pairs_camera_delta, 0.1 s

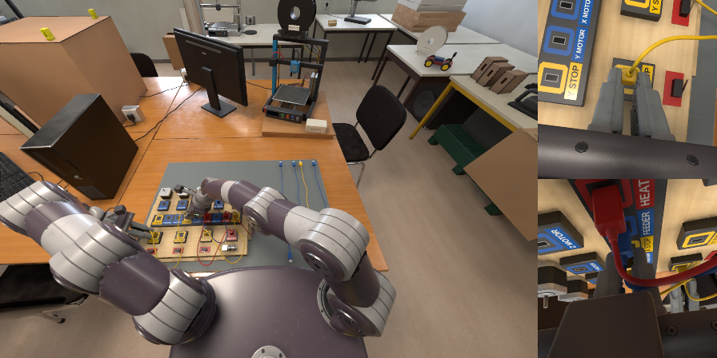R -325 144 767, -61 51 60, 4 78 -62, 14. L -459 207 716, 63 46 62, 3 79 -61, 14. Base. Camera 766, 0 -62 -79

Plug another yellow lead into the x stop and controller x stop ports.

R: position x=+0 y=+0 z=+0 rotation rx=+0.0 ry=+0.0 rz=+0.1 grip=+15 | L: position x=+0 y=+0 z=+0 rotation rx=-0.1 ry=+0.0 rz=+0.0 grip=+10 | base forward=+0 left=+0 turn_left=+0.0
